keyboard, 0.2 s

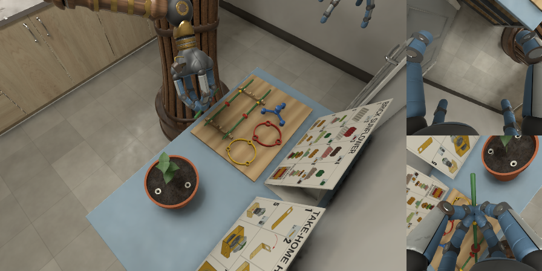R -10 601 466, 22 78 -59, -46 61 64, 3, tips 0 -11 176, 12 1 176, 1 12 177, -11 -1 176. L 577 565 937, -1 100 0, -83 -1 -55, 195, tips 0 110 179, 110 0 179, 0 -110 179, -110 0 179. Base. Camera 859, 0 86 51, 100 0 0

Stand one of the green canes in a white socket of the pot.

R> a20 r27 s18 k6 q5 l1 x3
